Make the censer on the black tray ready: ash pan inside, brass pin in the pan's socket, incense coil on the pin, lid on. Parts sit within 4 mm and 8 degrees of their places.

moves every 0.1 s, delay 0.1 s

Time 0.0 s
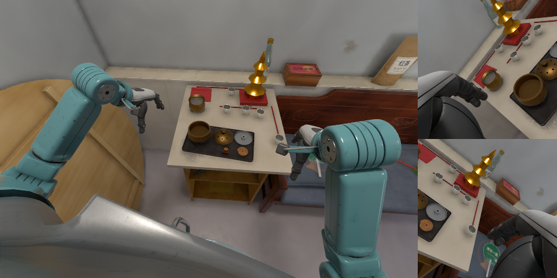C552 R556600314500600500535500594096t515488623i521606624m504606625e565606246 L451607356500600500465500406096t515512623i521394624m504394625e400593286

hold
B505500500
B519500500
B534500500
B542500500
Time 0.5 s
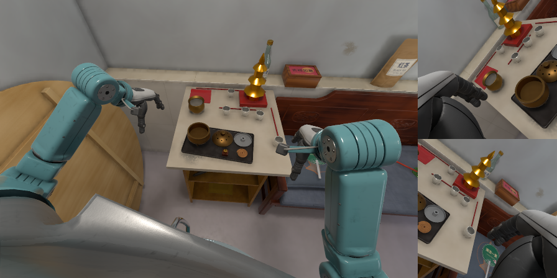C552 R556600314500600501535499594096t515488623i521606624m504606625e566606248 L451606357500600501465501406096t515512623i521394624m504394625e400593288

B540500500
B529500500
hold
hold
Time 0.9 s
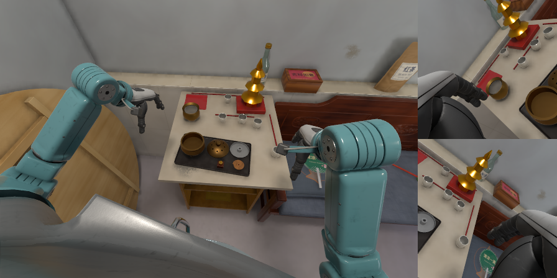C552 R556601313500600499535501594096t515488623i521606624m504606625e565606245 L451607356500600499465499406096t515512623i521394624m504394625e399592285

hold
hold
hold
hold
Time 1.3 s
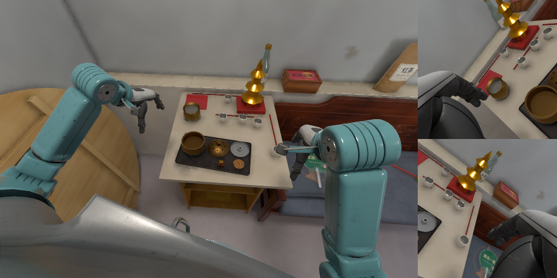C552 R556600314500600500535500594096t515488623i521606624m504606625e565606246 L451607356500600500465500406096t515512623i521394624m504394625e399592286

hold
hold
hold
Li501500500
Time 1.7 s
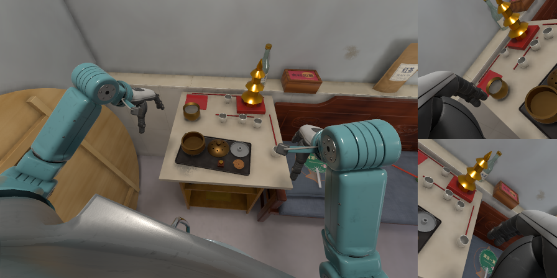C552 R556600314500600500535500594096t515488623i521606624m504606625e565606247 L451607357500600500465500406096t515512623i521394624m504394625e400592287

Li502500500m501500500
Lm502500500
Li502500500
hold
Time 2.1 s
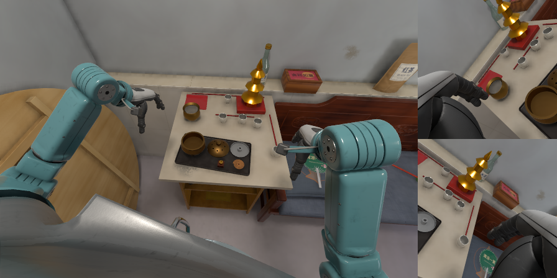C552 R556600314500600500535500594096t515488623i521606624m504606625e565606246 L451607356500600500465500406096t515512623i524395624m506394625e400592287

hold
hold
L502500500i500502501
L511501502t500495501i500509501m500506500
L523502506t500489501i500514501m500512500
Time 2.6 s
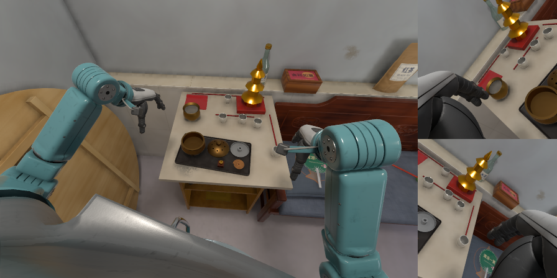C552 R556600314500600500535500594096t515488623i521606624m504606625e565606246 L453607357500600500465500406096t515511623i524398625m506395625e401593288

L538504509t500489501i500512500m500512500
L548505511t500487500i500510499m500512500
L553505512t500488500i500511500m500512500
L553505512t500488500i500512500m500512500
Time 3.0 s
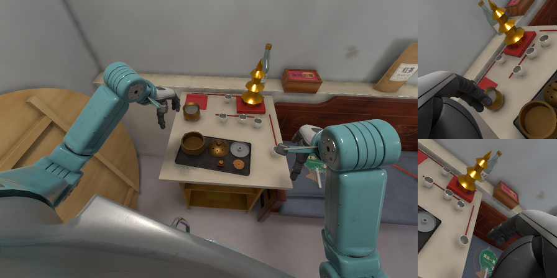C552 R556600314500600500535500594096t515488623i521606624m504606625e565606246 L471609361500600500465499406068t515495624i524414625m506411625e414595297

L553506512t500488500i500507500m500512500
L553506512t500490500i500505500m500505500
L553505512t500497500i500504500m500505500
L553505512t500497500i500503500m500503500
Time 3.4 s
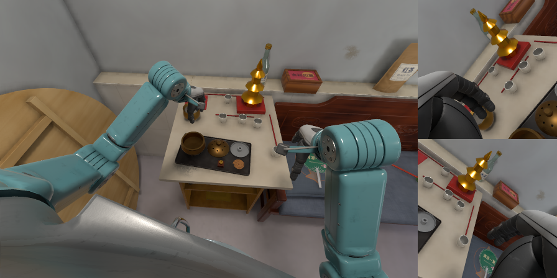C552 R556600314500600500535500594096t515488623i521606624m504606625e565606246 L493611366499600499465499406047t515484624i524423625m506421625e433596305

L554505512t500497500i500502500
L553506512t501484497i499508499m500508498
L553507512t500497500i500502500m500502500e536484515
L553509512t500503500i500498500m501499500e530477518
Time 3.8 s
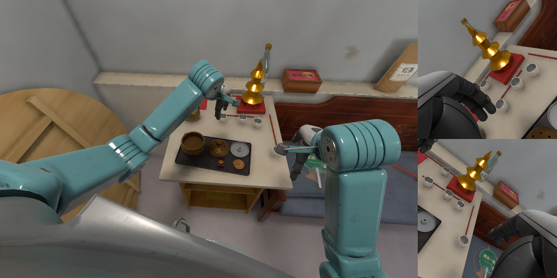C552 R556600314500600500535500594096t515488623i521606624m504606625e565606246 L515614371499600500465499407031t516474623i523429625m506428624e450591310

L550513512e533477513
L547517511e538482504
L536519508
L523519505
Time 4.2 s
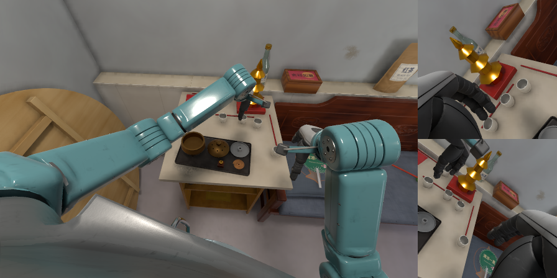C552 R556600314500600500535500594096t515488623i521606624m504606625e565606246 L534620375499600500465499407043t515482624i524424625m507424625e465583313

L511516503
L504511501
hold
L500502500
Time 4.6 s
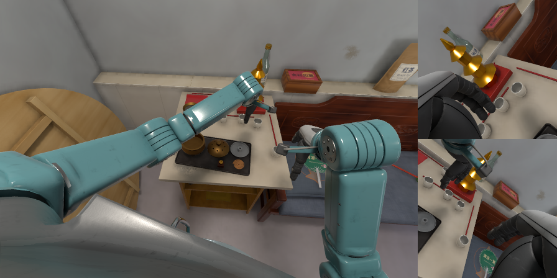C552 R556600314500600500535500594096t515488623i521606624m504606625e565606246 L537625376500600500465500406043t515482624i524424625m507424625e468583312

hold
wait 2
R500502500 L499502500
R500506500e497507500 L500506500e501509498
R500512500e495514501 L500513500e503517496
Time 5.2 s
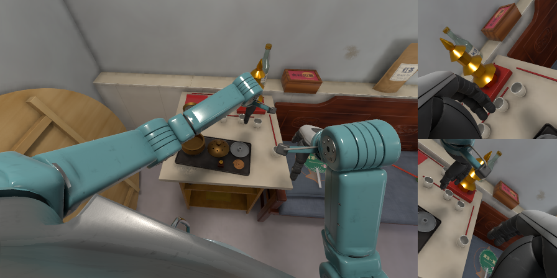C552 R556601314500600500535500594096t515488623i521606624m504606625e565607246 L537625376500600500465500406043t515482624i524424625m507424625e468584312

R500519500e494520501 L500519500e504524495
R500524500e495523498 L500524500e504526495
R500527500e495525496 L500528500e504527495
R500524500e496524498 L500525500e503526497
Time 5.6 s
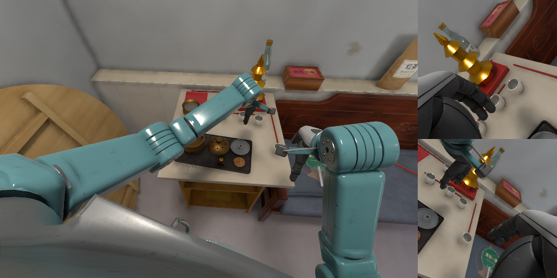C552 R556602313500600500535500594096t515488623i521606624m504606625e562608245 L537626375500600500465500406043t515482624i524424625m507424625e470586309

R500523500e496523499 L500523500e502525498
R500521500e497522501 L500521500e502524498
R500521500e497522501 L500521500e502524498
R500521500e496522501 L500521500e502524499
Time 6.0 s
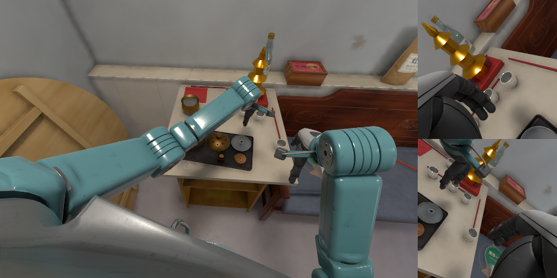C552 R555602312500600500535500594096t515488623i521606624m504606625e561609244 L537627375500600500465500407043t515482624i524424625m507424625e470588308

R500522500e494523500 L500522500e502524499
R500521501e494522501 L500521500e502524499
R500520500e495522502 L500521500e502524499
R500521500e495522501 L500521500e502525499
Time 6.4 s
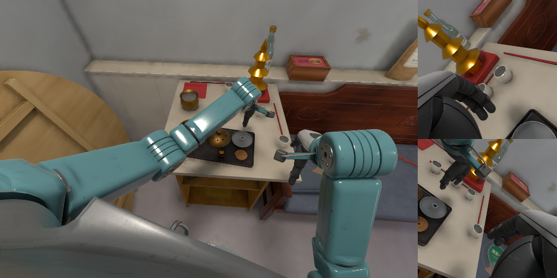C552 R555602311500600500535500594096t515488623i521606624m504606625e558609243 L536627374500600500465500406043t515482624i524424625m507424625e471589306

R500522500e494523501 L500522500e502525498
R500522500e493523501 L500521500e503525498
R500520500e493522502 L500520500e503525498
R500515500e495520506 L500515500e503524499
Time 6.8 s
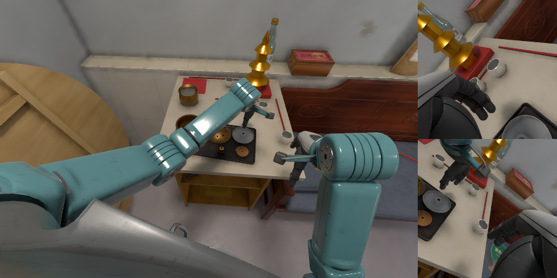C552 R555602310500600500535500594096t515488623i521606624m504606625e555610242 L536627372500600500464500407043t515482624i524424625m507424625e471591304

R500509500e495514507 L500509500e503518499
R500503500e496506504 Le503509498
hold
L500500499
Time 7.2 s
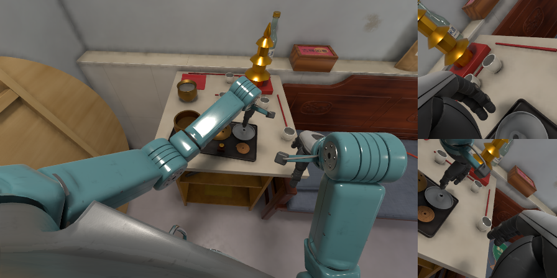C552 R554600309500600500535500594096t515488623i521606624m504606625e553608242 L535624371500600500465500406043t515482624i524424625m507424625e472590302

hold
hold
L501510500t500499500i500501500m500501500e496500502
L501521501t500495500i500505500m500505500e493500504
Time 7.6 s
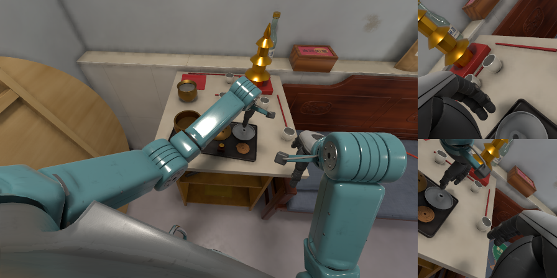C552 R554600309500600500535500594096t515488623i521606624m504606625e553608242 L536625371500600500465500407043t515482624i524424625m507424625e471590303

L500529502e491500506
L500531501i500505500m500505500e491499506
L500527500t500497500i500505500m500505500e493498505
L499520500t500497500m500505500e497499502
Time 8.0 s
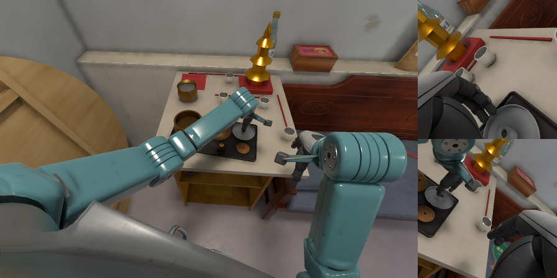C552 R554600309500600500535500594096t515488623i521606624m504606625e553608242 L536636371499600500465500406033t515477624i524430625m507430625e468589305

L500513500t500497500i500505500m500505500
L500509500t500497500i500505500m500505500
Lt500497500i500505500m500505500
L500502500t499496500i500505500m500505500
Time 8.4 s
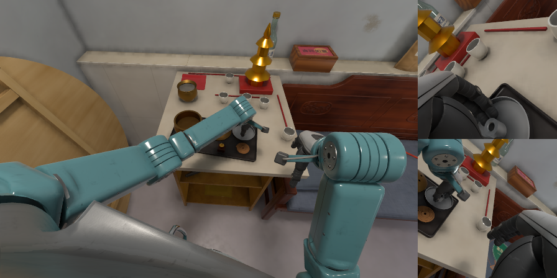C552 R554600309500600500535500594096t515488623i521606624m504606625e553608242 L536641372500600500465500406023t516474624i524436625m507436625e468590305

Lt499496500i500505500m500505500
Lt500496500i500505500m500505500
Lt500501500i500501500m500502500
Lt501494499i500502499m499502499
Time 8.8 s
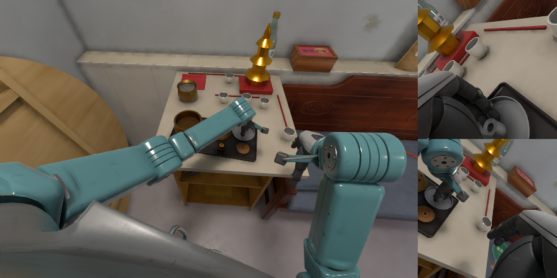C552 R554600309500600500535500594096t515488623i521606624m504606625e553608242 L536642372500600500465500406016t515472625i524440626m507441626e468590305

Lt501488497i499504498m499504498
Lt502483495i499507498m499506497
hold
L500496500i498509498m500507497
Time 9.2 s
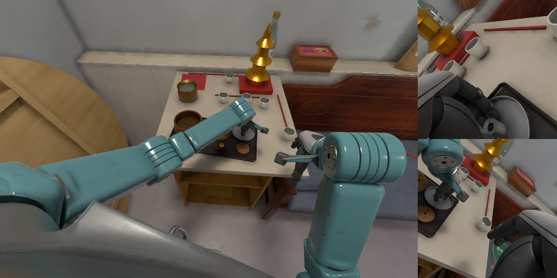C552 R554600309500600500535500594096t515488623i521606624m504606625e553608242 L536642372500600500465500407013t515469624i524440625m506441625e468590305

L500490500t501486496i498509497
L497478500
L494464500
L486454501
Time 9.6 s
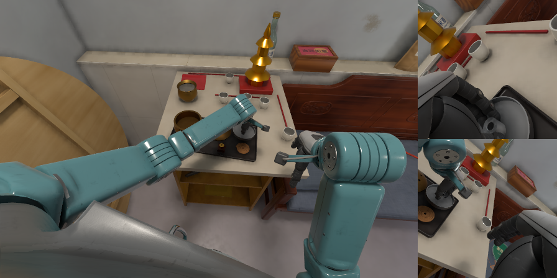C552 R554600309500600500535500594096t515488623i521606624m504606625e553608242 L535635371500600500465500406013t516469624i524440626m506442625e466589306

L476452501
L464458501e466497514
L455468501e455497515
L447479502e452500509
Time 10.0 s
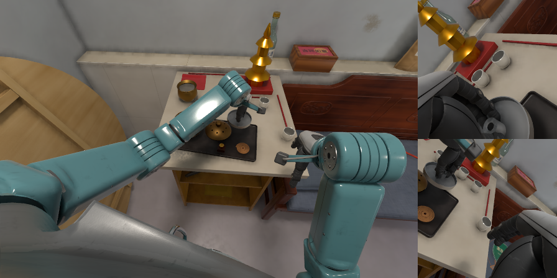C552 R554600309500600500535500594096t515488623i521606624m504606625e553608242 L524617372500600501465501406013t516469624i524440626m506442625e453589311

L443489501e453504500
L442496501e452505494
L442501502
L444505502
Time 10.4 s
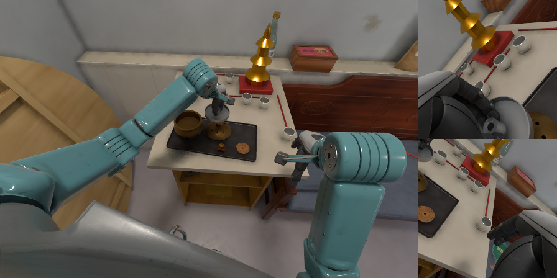C552 R554600309500600500535500594096t515488623i521606624m504606625e553608242 L501613372500600500464501407013t516469624i524440626m506442625e434591309

L447508502
L457510501
L471511501
L485510500t500485496
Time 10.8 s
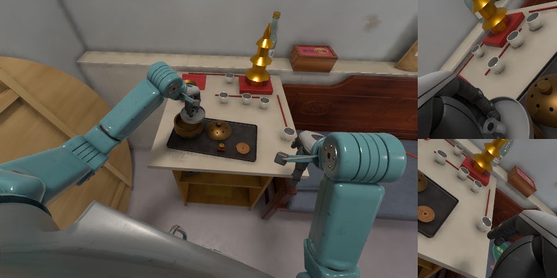C552 R554600309500600500535500594096t515488623i521606624m504606625e553608242 L481616373500600500465500407013t516469624i524440626m506442625e419591304

L494508500
L498505500
hold
hold
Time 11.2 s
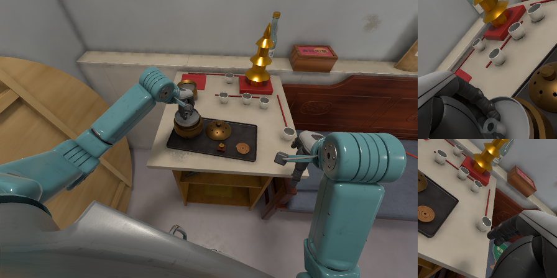C552 R554600309500600500535500594096t515488623i521606624m504606625e553608242 L478619373500600500465500406013t515469624i524441626m506442625e418592303

hold
L501501500
L502503501
L502504502
L501505502
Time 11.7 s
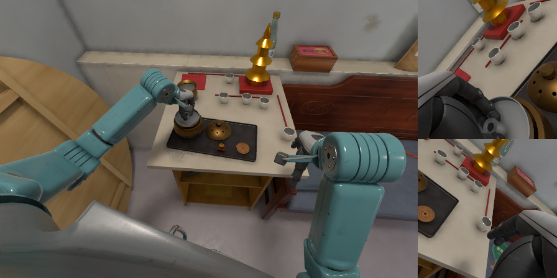C552 R554600309500600500535500594096t515488623i521606624m504606625e553608242 L478620374500600500465500406013t515469624i524441626m506442625e418592303

L500505501
L500506500
L500505500
L500505500
